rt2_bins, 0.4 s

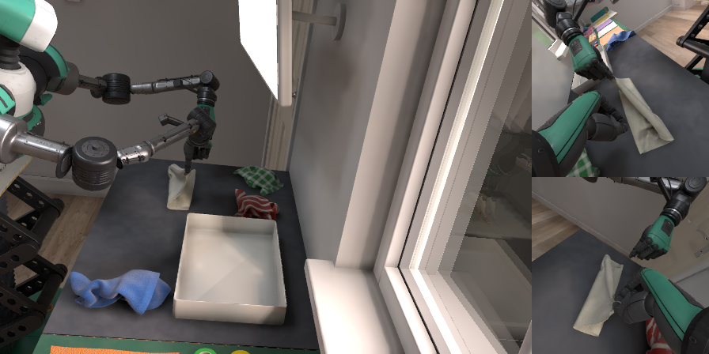R 542 91 118, -12 1 -99, 4 100 1, 0, tips 15 39 123, 17 53 125, 7 45 64, -10 43 57, -22 41 52. L 544 260 118, -14 -1 -99, -7 100 0, 0, tips 15 -42 125, 17 -53 126, 6 -43 68, -10 -41 61, -21 -40 55. Base. Camera 620 -1323 808, 10 89 -44, 99 -5 13

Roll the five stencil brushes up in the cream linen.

0 120 128 128 128 124 128 255 128 128 128 128 128 128 128 128 128 128 128 128 128 128 128 128 128 128 128 128 128 255 127 129 128 128 128 128 128 128 128 128 128 128 128 128 128 128 128 128
